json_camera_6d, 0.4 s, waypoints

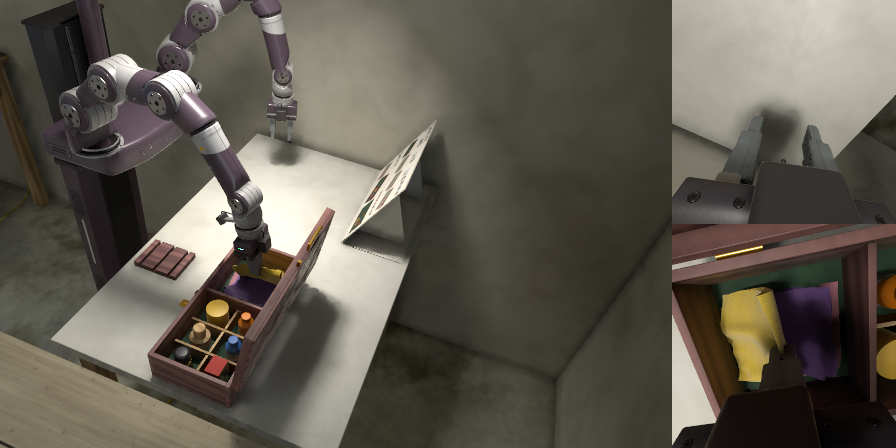R -205 116 1307, 2 78 62, -35 59 -73, 2. L -184 -300 1712, -10 75 66, -99 -9 -6, 44. Base. Camera 1060, 11 -75 -66
{"right": {"position": [-0.205, 0.116, 1.307], "rotation": [0.936, 0.206, -0.284, -0.351, 0.585, -0.731], "gripper": 0.002}, "left": {"position": [-0.184, -0.300, 1.712], "rotation": [-0.012, 0.658, -0.753, -0.995, -0.086, -0.059], "gripper": 0.044}, "base": [0.000, 0.000, 0.000]}

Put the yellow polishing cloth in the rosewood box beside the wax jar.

{"right": {"position": [-0.208, 0.121, 1.302], "rotation": [0.936, 0.206, -0.284, -0.351, 0.584, -0.732], "gripper": 0.000}, "left": {"position": [-0.184, -0.300, 1.712], "rotation": [-0.012, 0.657, -0.754, -0.995, -0.086, -0.059], "gripper": 0.044}, "base": [0.000, 0.000, 0.000]}
